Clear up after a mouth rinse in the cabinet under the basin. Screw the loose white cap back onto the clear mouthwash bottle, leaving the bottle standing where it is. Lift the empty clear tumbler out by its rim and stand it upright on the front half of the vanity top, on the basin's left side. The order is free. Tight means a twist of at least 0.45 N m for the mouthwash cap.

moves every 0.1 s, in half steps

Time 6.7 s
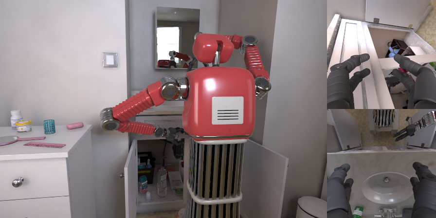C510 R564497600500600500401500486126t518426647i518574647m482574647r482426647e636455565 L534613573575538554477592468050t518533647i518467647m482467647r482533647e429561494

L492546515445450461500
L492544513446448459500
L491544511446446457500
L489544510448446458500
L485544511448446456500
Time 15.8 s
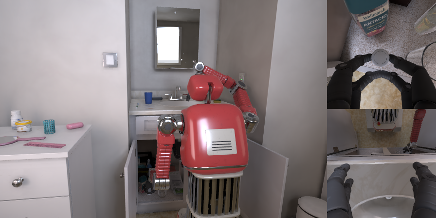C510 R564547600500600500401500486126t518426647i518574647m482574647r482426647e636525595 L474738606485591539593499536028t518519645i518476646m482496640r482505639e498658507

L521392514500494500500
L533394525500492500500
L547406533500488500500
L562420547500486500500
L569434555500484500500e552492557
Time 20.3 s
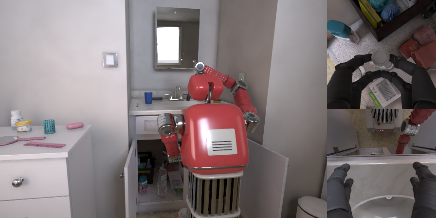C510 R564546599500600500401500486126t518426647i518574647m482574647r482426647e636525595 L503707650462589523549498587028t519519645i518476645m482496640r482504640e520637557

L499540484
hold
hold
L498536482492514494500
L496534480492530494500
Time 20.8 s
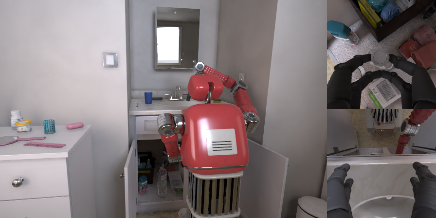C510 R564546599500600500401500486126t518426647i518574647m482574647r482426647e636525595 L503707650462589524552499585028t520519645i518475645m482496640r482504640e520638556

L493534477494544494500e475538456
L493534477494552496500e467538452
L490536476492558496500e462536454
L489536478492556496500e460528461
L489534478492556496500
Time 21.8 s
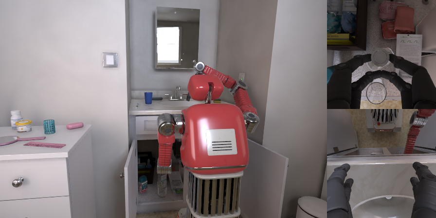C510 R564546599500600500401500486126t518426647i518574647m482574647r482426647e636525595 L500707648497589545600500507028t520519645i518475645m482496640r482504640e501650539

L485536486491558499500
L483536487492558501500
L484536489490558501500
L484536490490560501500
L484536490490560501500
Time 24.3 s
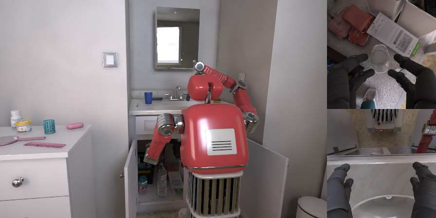C510 R564546600500600500401500486126t518426647i518574647m482574647r482426647e636525595 L496707648534589529564500423053t519533646i518464646m482475645r482525645e482640551

L511498490500418500500t499498500i500502500m500494501r500506501e529546440
L514498491500412500500i500503500
L516498492500406500500i500504500m500498500r500502500
L518496496498400501500
L521498499498398501500
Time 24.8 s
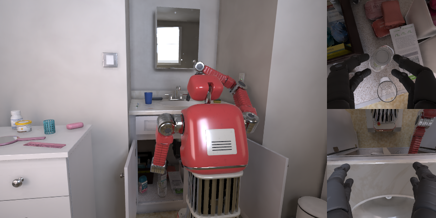C510 R564546600500600500401500486126t518426647i518574647m482574647r482426647e636525595 L498707647504590544600500491048t518531646i518467647m482469646r482531646e495649539

L520498504498398501500
L521498506498400501500
L518496509500404500500e573468550
L516498510500414500500
L512498511498422501500
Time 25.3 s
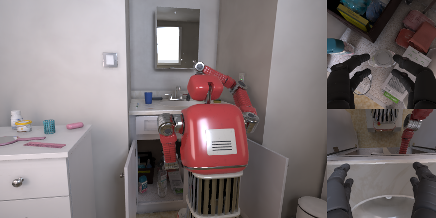C510 R564546600500600500401500486126t518426647i518574647m482574647r482426647e636525595 L501707648471590532573500568047t518531646i518468647m482469646r482531646e516644548

L511496509497434499500
L506496504500460500500
L502496499500484500500
hold
hold
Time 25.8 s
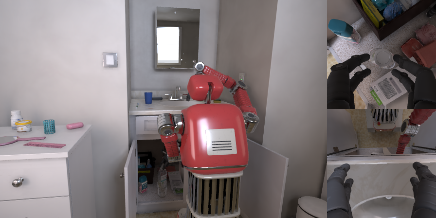C510 R564546600500600500401500486126t518426647i518574647m482574647r482426647e636525595 L502707649463591520549500587047t518531646i518468647m482469646r482531646e520638557

hold
hold
L500500500
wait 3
L500498500t500499500i500502500m500501500r500499500
L501498502t500495500i500505500m500505500r500495500
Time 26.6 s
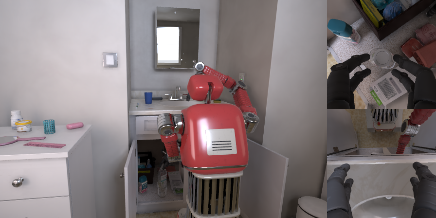C510 R564546600500600500401500486126t518426647i518574647m482574647r482426647e636525595 L503707650463591520549500587047t518531646i518468647m482469646r482531646e520637557

Lt500492500i500508500m500508500r500492500
L503496501t500490500i500511500m500511500r500489500
Lt500489500i500512500m500512500r500489500
Lt501500500i500501500m500508500
Lt500485493i500526489m500520491r500480491
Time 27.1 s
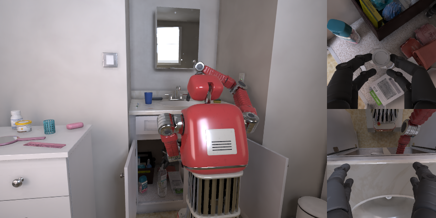C510 R564546600500600500401500486126t518426647i518574647m482574647r482426647e636525595 L503707650463591520549500587033t518523647i518474648m482481647r482519646e520637558

L499498498t500469483i500547472m500537475r500462475
Lt500458473i500556456m500545461r500455461
L499498498t500459474i500555458m500535471r500465471
L499504498t500458474i500557457m500536472r500464472
L499510496m500535473
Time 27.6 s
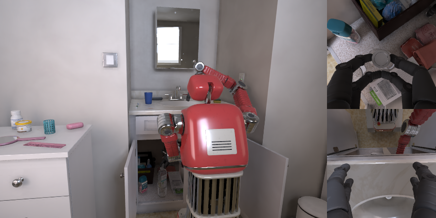C510 R564546600500600500401500486126t518426647i518574647m482574647r482426647e636525595 L503708650463591521549500587028t519521645i518476646m482496639r482505639e520637558

L499518492
L499526490
L500532487
L499536485
L499536484497514497500
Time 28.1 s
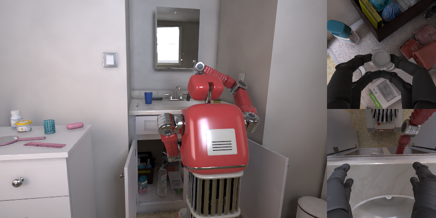C510 R564546599500600500401500486126t518426647i518574647m482574647r482426647e636525595 L502708650461589523549499587028t519521645i518476645m482495640r482504640e519637558

L498534480494528496500i500557459m500536471
L495534478494544496500
L493534477494552496500
L491534478494558496500
L489534478492558496500e455532460
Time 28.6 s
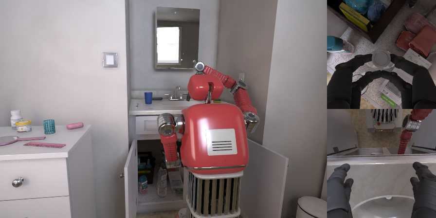C510 R564546599500600500401500486126t518426647i518574647m482574647r482426647e636525595 L501708649472589535577499563028t520521645i518476645m482495640r482504640e516645547

L489534478493558498500e448526464
L487534481493558498500
L486534482492558496500
L486534483491558497500
L486534483491558499500
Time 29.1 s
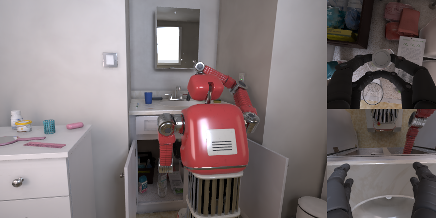C510 R564546599500600500401500486126t518426647i518574647m482574647r482426647e636525595 L500708648490589544597500523028t520521645i518477645m482495640r482504640e504650540

L485534486492558501500
L485534486492560501500
L484534489492558501500
L484534489492560501500
L484534490492558501500
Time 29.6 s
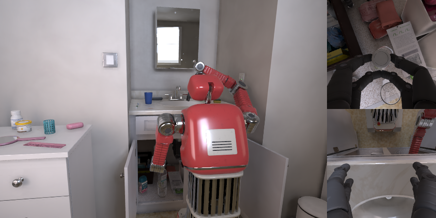C510 R564546599500600500401500486126t518426647i518574647m482574647r482426647e636525595 L498708648514589544595501467028t520521645i518477645m482495640r482504640e490648541

L485534492490558501500
L485534492490558503500
L485536494492558502500
L485536494492558502500
L487534494493552504500
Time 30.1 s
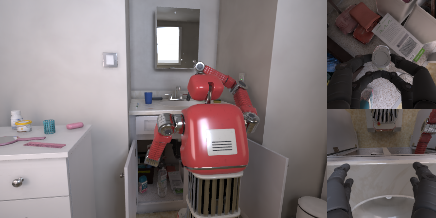C510 R564546599500600500401500486126t518426647i518574647m482574647r482426647e636525595 L496708649532589533571501429028t520521645i518477645m482495640r482504640e482640551

L491534492493542504500
L492534490493524504500
hold
hold
L498516492497500503500t498467484i500547474m500529480r500471480
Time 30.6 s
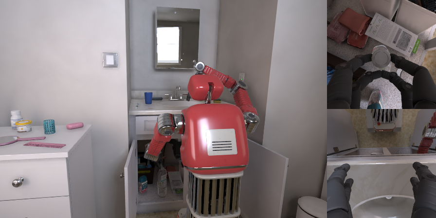C510 R564546599500600500401500486126t518426647i518574647m482574647r482426647e636525595 L495708650539589524551501414028t520521645i518477645m482495640r482504640e481635557

L499502498500500500500t499488496i500519495m500511495r500489495
L500500500t500501500i500501500m500501500r500499500
Li500501500m500500499r500500499
L499500498i500500499m500500499r500500499
Lt500499499m500500499r500500499
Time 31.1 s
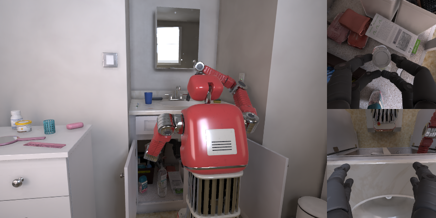C510 R564546600500600500401500486126t518426647i518574647m482574647r482426647e636525595 L495708650539589524552501414033t520524645i518475646m482493641r482507641e481635557

Lt500502500i500498500m500499500r500501500
L501500497500496500500t500507500i500494500m500490502r500510502
L504500494498474501500t499511501i500491500m500481504r500518504
L508498491498450501500t499511502i500493501m500480505r500520505
L511496488498430501500t499504501i500498501m500485504r500515504
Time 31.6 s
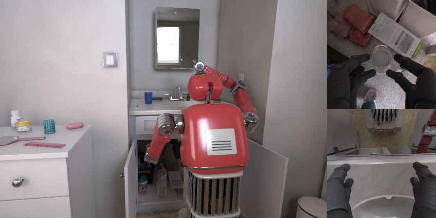C510 R564546600500600500401500486126t518426647i518574647m482574647r482426647e636525595 L496708650534589529565500424051t519535646i518467646m482478644r482522644e482639552

L511496488500420500500t499499501i500501501m500492502r500509502
L515496489500410500500t500496500m500496501
L516496492500406500500t500496500r500503500
L522496495499400498500e580522480
L521496499497400499500m500499500e589510500
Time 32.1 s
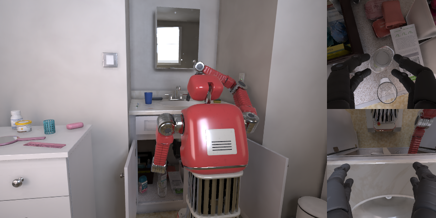C510 R564546600500600500401500486126t518426647i518574647m482574647r482426647e636525595 L498708648504590544600500492047t519532647i518468647m482469646r482531646e496649540

L520496504498400501500e593496520
L519498506498402501500e588480538
L518496509498408501500e574466552
L518496509498414501500e560456562
L514498510498422501500e543450566
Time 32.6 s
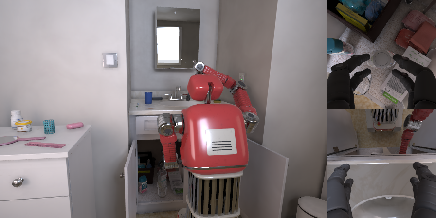C510 R564546600500600500401500486126t518426647i518574647m482574647r482426647e636525595 L501708649473590533578500563047t519531647i518468647m482469646r482531646e516644550

L509498510500434500500
L504496505500460500500
L503496501500484500500
hold
hold
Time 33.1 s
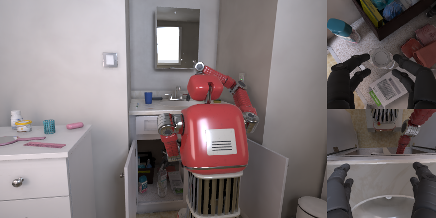C510 R564546600500600500401500486126t518426647i518574647m482574647r482426647e636525595 L503708650463591520548500588047t519531647i518468647m482469646r482532646e519637558

Lt500498500i500502500m500502500r500499500
Lt500495500i500506500m500505500r500495500
L499498498t500492500i500509500m500508500r500492500
Lt500490500i500511500m500510500r500489500
Lt500489500i500511500m500511500r500489500
Lt500501500i500499499m500511500r500489500
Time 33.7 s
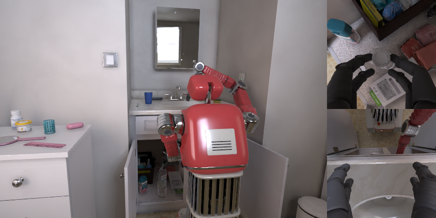C510 R564546600500600500401500486126t518426647i518574647m482574647r482426647e636525595 L503708650463591520548500588032t519523647i518475648m482479647r482521646e519637558

Lt500491497i500515495m500510497r500491497
Lt500474488i500539480m500530483r500471484
Lt500460476i500555462m500543465r500457466
Lt500457473i500557457m500539467r500461467
Lt500456472i500558456m500536470r500463470
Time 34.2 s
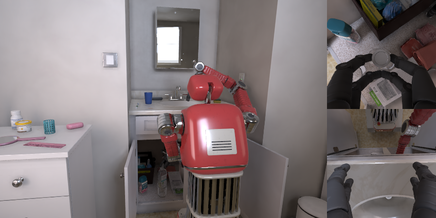C510 R564547600500600500401500486126t518426647i518574647m482574647r482426647e636525595 L503708650463591520548500588029t519521646i518476646m482496639r482505639e519637558

Lm500536472r500464472
hold
Lm500536471
hold
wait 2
L499506496
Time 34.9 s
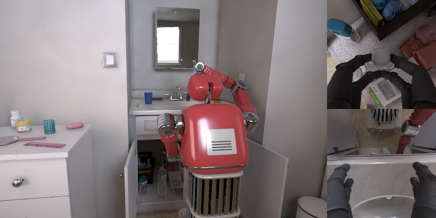C510 R564546600500600500401500486126t518426647i518574647m482574647r482426647e636525595 L503708650463591520548500588029t519521646i518476646m482496640r482505640e519637558

L500516494
L499526490
L499534485
L499542484
L498546482496502495500
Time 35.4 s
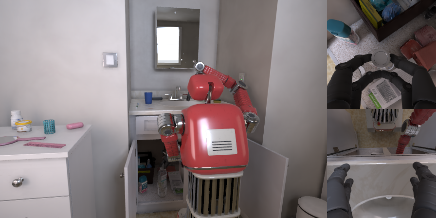C510 R564546599500600500401500486126t518426647i518574647m482574647r482426647e636525595 L503709650461589523549499587029t520520645i518476645m482496640r482505640e519637558

L497546478494514496500
L494544477494528496500
L492544475492542494500t498458474i500558459r500463470
L491544473492550494500
L489544474492556494500
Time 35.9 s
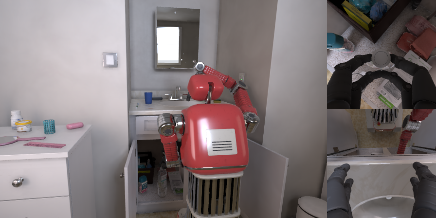C510 R564546599500600500401500486126t518426647i518574647m482574647r482426647e636526595 L502709649469589535574499568029t519521645i518476644m482496640r482505640e517644549

L489544474491556497500
L488544477491556497500
L486544477491556497500e444518472
L486544477489558497500
L485544480489558497500
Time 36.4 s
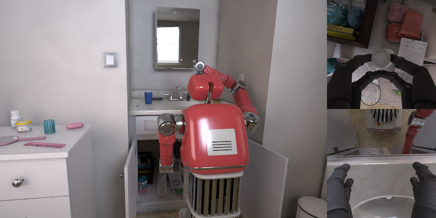C510 R564546599500600500401500486126t518426647i518574647m482574647r482426647e636525595 L500709648489588545597500525029t519521645i518476644m482496640r482505640e506649541

L485544480489556499500
L485544480489556499500
L484544482487556500500
L484544484488558502500
L484544484488556502500
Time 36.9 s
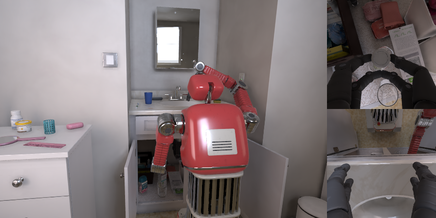C510 R564546599500600500401500486126t518426647i518574647m482574647r482426647e636525595 L498709648511588545597501475029t519521644i518476644m482496640r482505640e493649540

L485544486488556502500
L485544486488550502500
L487544487490540503500
L491544486490524503500
hold
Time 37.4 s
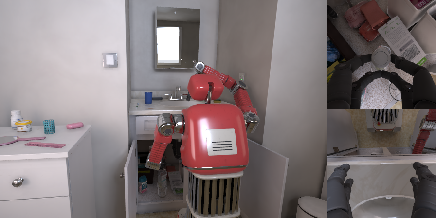C510 R564546599500600500401500486126t518426647i518574647m482574647r482426647e636525595 L497709649525588539584501445029t519521644i518476644m482496640r482505640e485645544

hold
hold
L496554480
L496562476
L496562476489508506500
L494562477487516506500
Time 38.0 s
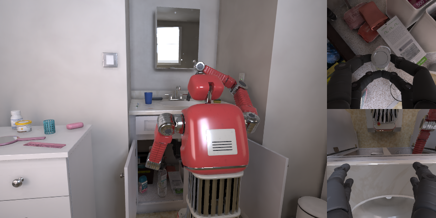C510 R564546599500600500401500486126t518426647i518574647m482574647r482426647e636525595 L497709649526588540583501444029t519521644i518476644m482496640r482505640e485645544

L493562477487520506500
L493562479487522506500
L493562479487522506500
L493562479487522506500
L493560479487522506500
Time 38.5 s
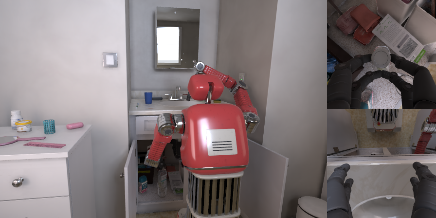C510 R564546599500600500401500486126t518426647i518574647m482574647r482426647e636525595 L496709649532588535571502430029t520521644i518476644m482496640r482505640e482642548

L493560479485522507500
L493560479488524508500
L495560478488524508500i500557461
L495560478488524508500
L495560478488522508500
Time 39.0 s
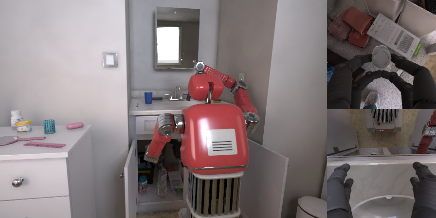C510 R564546599500600500401500486126t518426647i518574647m482574647r482426647e636525595 L496710650538588528556501417029t521522644i518477643m482496640r482505640e481637554

L496560476490518509500
hold
hold
hold
L498530486495502504500t499476491i500533487m500521488r500479488
